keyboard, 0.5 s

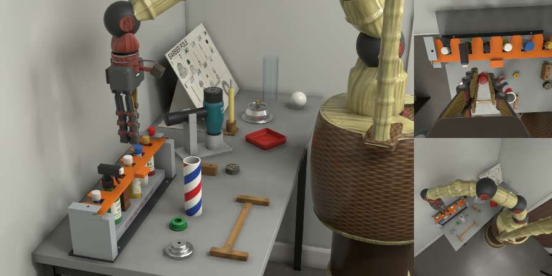R -192 618 1369, 1 100 1, 29 -1 96, 20. Camera 874, -1 42 91, 100 2 0

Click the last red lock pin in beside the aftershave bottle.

> a64 r4 s90 x20
